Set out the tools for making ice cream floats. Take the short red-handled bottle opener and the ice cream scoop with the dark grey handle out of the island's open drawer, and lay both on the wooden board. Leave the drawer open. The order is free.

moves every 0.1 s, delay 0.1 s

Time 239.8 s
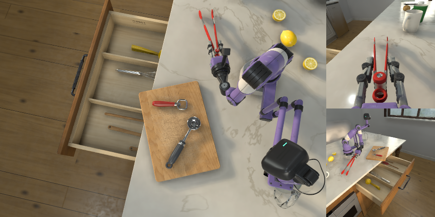C576 R551733371491523597600500509027

hold
hold
hold
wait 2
R500502500
R500506499499500500500
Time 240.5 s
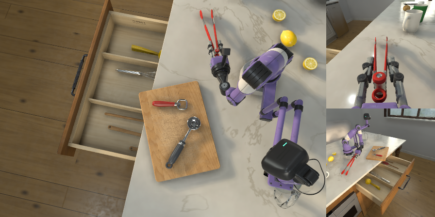C576 R551733371491523597600500509026

R500510497
R500512496498500500500
R501514495496500500500
R501516495496500499500
R500516496496500499500
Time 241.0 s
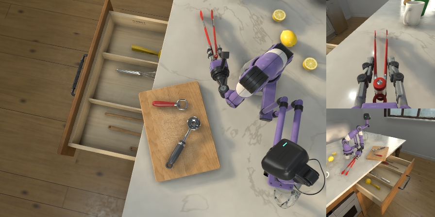C576 R552739369492527596600500509026

R500516497496500500500
R500514498496500500500
R500511499496500500500
R500508499
R500506499498500500500
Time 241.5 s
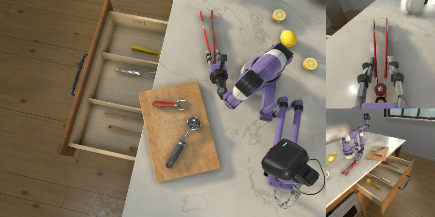C576 R552747368492533594600500509026

hold
R500501500
hold
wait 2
R500501500500500500519
R500502500
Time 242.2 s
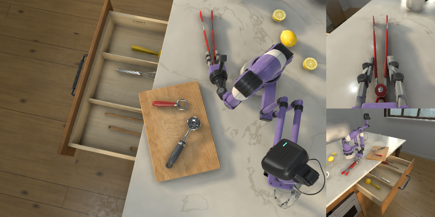C576 R552748367492534594600500509025

hold
R500500500
R500493501500501501500
R500486501500503503500
R500483502499506507500
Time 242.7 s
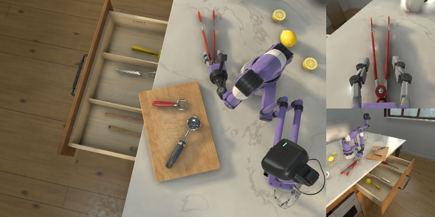C576 R552746368493534594600502507045

R500484503499508510500
R500485504499509512500
R500487504499511514500
R499490504499511515500
R498492504499511515500
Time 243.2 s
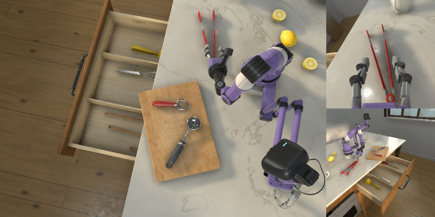C576 R551738369501536593597524490045

R498493503499511515500
R498494502500511515500
R497495502500510515500
R497495502499510515500
R496496503499511515500
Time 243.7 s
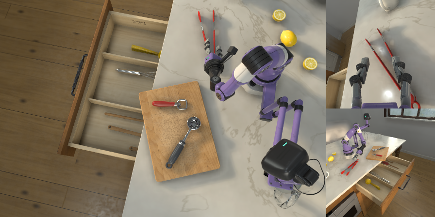C576 R550735371509539591581550470045

R495497502499510515500
R495497502499510515500
R494497502499510515500
R493498501499510515500
R493499501500510515500
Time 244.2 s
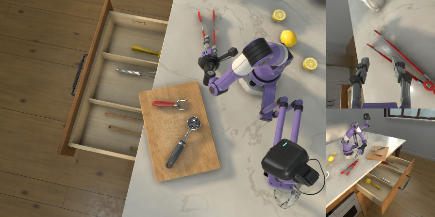C576 R547733372516545588556569454045

R493499502500510515500
R492498502499510516500
R491498502499510516500
R490499501500510515500
R489500501500510515500
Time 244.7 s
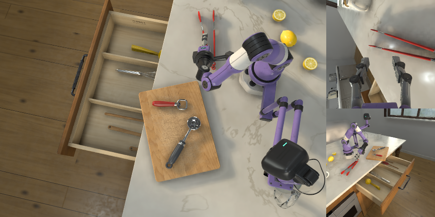C576 R543732373519552584522581445045

R489500502499510515500
R488500502499510515500
R487499501499510516500
R487500502499510516500
R487500502499510515500
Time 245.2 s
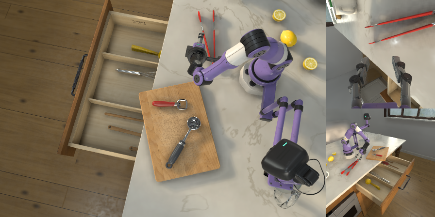C576 R536732374519558579486581443045

R486500502499510515500
R485500501499510515500
R485501502499510515500
R484501502499510515500
R483500502498510515500
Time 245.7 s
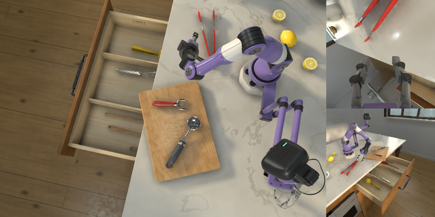C576 R528732375516565574453571448045

R483501502498510516500
R482501502498511516500
R482501501498510515500
R481501502498510515500
R480501502497510515500
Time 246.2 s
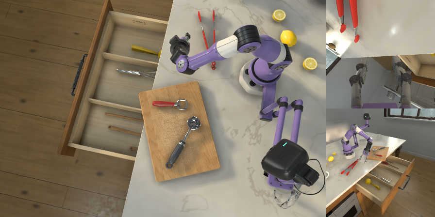C576 R518733376511572569424551459045

R480502502497510515500
R480502502497511515500
R480503501496511514500
R480503501496510514500
R479503501496510515500
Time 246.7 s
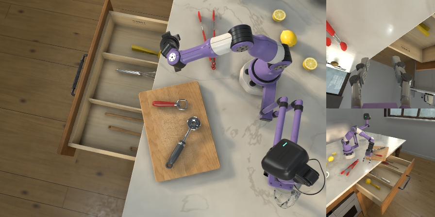C576 R506734377504578562406525475045

R479504501495511514500
R480505501494511514500
R480505501494511514500
R480505501494512513500
R480506500494512512500
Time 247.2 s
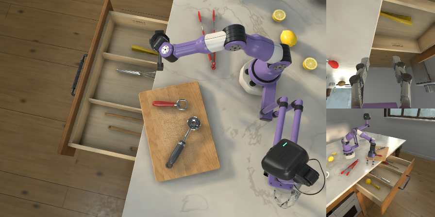C576 R495737378495584554400497496045

R481507500493512512500
R483507500493512512500
R484508499492512511500
R484509499492513510500
R486509499492514510500
